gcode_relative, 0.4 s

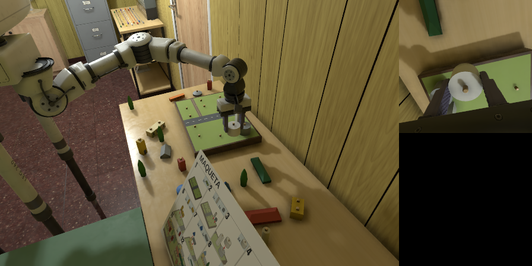R 846 -56 110, -1 -1 -100, -99 -11 1, 49. Base. Camera 646 -781 686, 8 78 -62, 98 -16 -8

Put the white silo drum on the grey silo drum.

G91 G1 X48.7 Y45.3 Z5.0 A0.0 B0.0 C0.0 S38.6
